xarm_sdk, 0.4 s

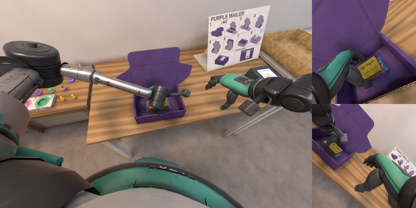R 411 -144 178, 14 9 -99, 79 59 17, 80, tips 15 -1 124, 21 94 126, 4 94 125, -12 95 122, -28 96 107. L 425 86 50, 1 1 -100, -93 -36 -2, 80, tips 15 1 124, 21 -94 125, 4 -94 126, -12 -94 122, -27 -92 108. Base. Head 13 52. Camera 111 16 536, 52 13 -84, 22 -98 -2
right.set_servo_cartesian([411.4, -144.2, 178.2, 170.2, 0.8, 126.5])
right.set_gripper_position(704)
right.move_thumb(15.3, -0.6, 124.5)
right.move_index(20.8, 93.8, 125.6)
right.move_middle(3.7, 94.1, 125.4)
right.move_ring(-12.2, 94.8, 122.0)
right.move_little(-27.5, 95.6, 106.6)
left.set_servo_cartesian([424.6, 86.3, 49.5, -179.0, 0.1, -68.8])
left.set_gripper_position(704)
left.move_thumb(15.0, 0.7, 124.5)
left.move_index(20.9, -93.8, 125.4)
left.move_middle(4.0, -93.9, 125.6)
left.move_ring(-12.4, -94.3, 121.7)
left.move_little(-27.2, -92.2, 108.1)
base.move(0.0, 0.0, 0.0)
head.move(12.7, 52.5)

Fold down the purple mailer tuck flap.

right.set_servo_cartesian([411.6, -144.0, 178.4, 170.2, 0.8, 126.5])
right.set_gripper_position(708)
right.move_thumb(15.4, -0.5, 124.5)
right.move_index(20.7, 93.8, 125.6)
right.move_middle(3.8, 94.3, 125.4)
right.move_ring(-12.1, 95.0, 122.0)
right.move_little(-27.4, 96.0, 107.2)
left.set_servo_cartesian([420.8, 85.1, 127.9, -179.0, 0.1, -68.8])
left.set_gripper_position(708)
left.move_thumb(15.1, 1.2, 124.5)
left.move_index(20.9, -94.0, 125.4)
left.move_middle(4.1, -94.1, 125.6)
left.move_ring(-12.4, -94.5, 121.7)
left.move_little(-28.1, -95.8, 106.3)
base.move(0.0, 0.1, 0.0)
